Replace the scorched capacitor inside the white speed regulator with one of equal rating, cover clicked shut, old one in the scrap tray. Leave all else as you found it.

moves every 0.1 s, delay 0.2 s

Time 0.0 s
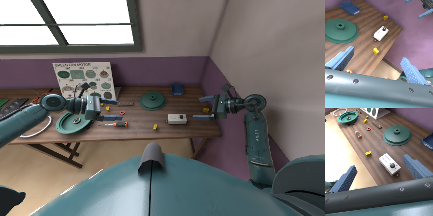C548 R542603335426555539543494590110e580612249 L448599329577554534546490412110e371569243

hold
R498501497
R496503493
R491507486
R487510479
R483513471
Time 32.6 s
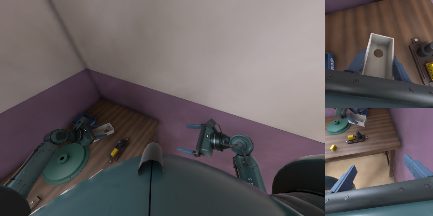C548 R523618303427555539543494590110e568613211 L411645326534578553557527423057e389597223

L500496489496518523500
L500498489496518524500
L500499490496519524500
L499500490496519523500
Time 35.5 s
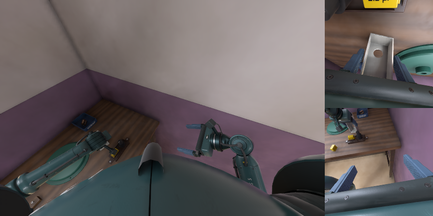C548 R523618303427555539543494590110e568613211 L410650312457583536436500423076e385592236

hold
L500497500499500500503
L500492500
L500484500499500499510
L500471500
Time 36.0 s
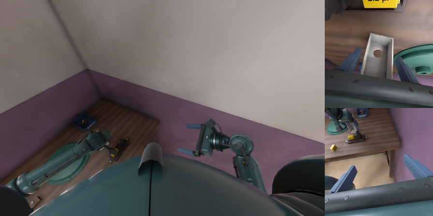C548 R523618303427555539543494590110e568613211 L410649312457583535436500423083e385592236

L499458502500504500500
L497448505502516501500
L497452506502527502500
L500472505501533501500
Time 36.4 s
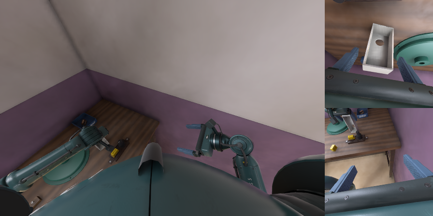C548 R523618303427555539543494590110e568613211 L410635313459583538432500426091e379585236

L502491504500536500503
L503499502500538499500
L503499501500538499500
L502498500500538499500
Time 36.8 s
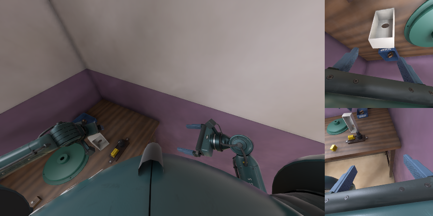C548 R523618303426555539543494590110e568613211 L410624315481582554405500468091e368566229

L502499500500537499500
L502499500500533499500
L501499500500530499500
L501499500500529500500
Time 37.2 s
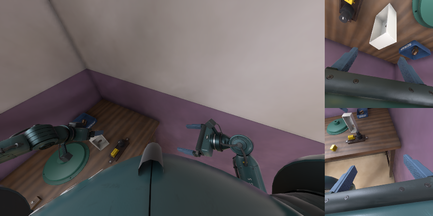C548 R523618303427555539543494590110e568613211 L411624315513582555403500522094e365550226

L501500499500529500500
L501500499500529500500
L500500500500531500500
L501500500501534499500
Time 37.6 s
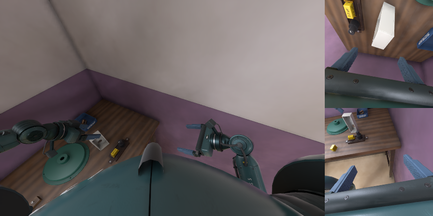C548 R523618303427555539543494590110e568613211 L411623315534583545420500561094e364549227

L500500501501537499500
L499500501500538500500e508529522
L498501501500538500500
L496502501500538500500
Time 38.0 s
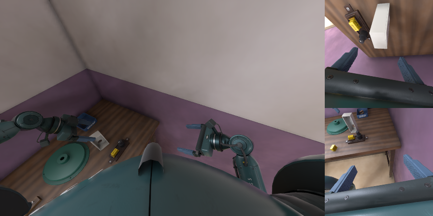C548 R523618303427555539543494590110e568613211 L411623315552582523460500592094e367560233

L496503500500539500500
L495503500500538500500
L493506501500535500500
L491511502500531500500
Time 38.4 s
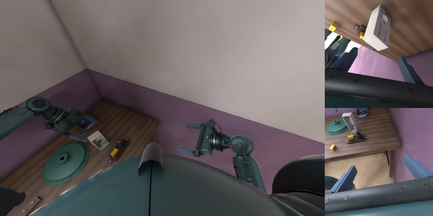C548 R523618303427555539543493590110e568613211 L410624315557582491515500599094e373570247

L490521504500525500500
L489530506500519500500
L490529505500513500500
L493521504500508500500
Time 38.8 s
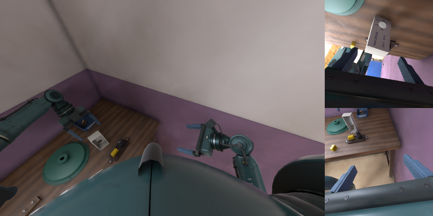C548 R523618303427555539543493590110e568613211 L406631317549581468555500584094e382575261

L496511502500504500500
hold
hold
L502505498500500501496
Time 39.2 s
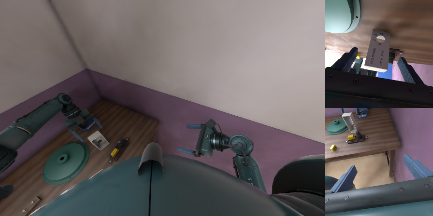C548 R523618303427555539543494590110e568613211 L403638318546581463563500577094e385576265

L504511496500500501489
L508517494500499500500
L510521493500499500492
L511520492e501506495
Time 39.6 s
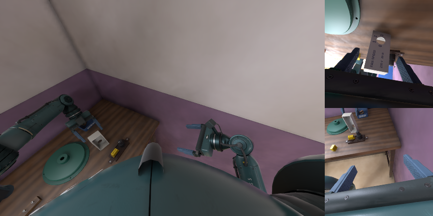C548 R523618303427555539543494590110e568613211 L405641317545581463563501577083e386578264

L511517491500500500494e499504494
L509512492
L507508494
L504504497
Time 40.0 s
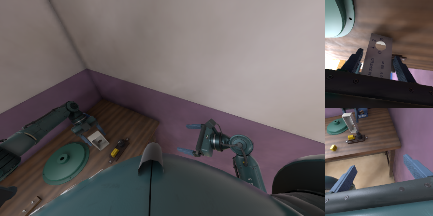C548 R523618303427555539543494590110e568613211 L409649313545581463563501578070e386580262

hold
hold
L500500500500500500460
L500500500500500500460
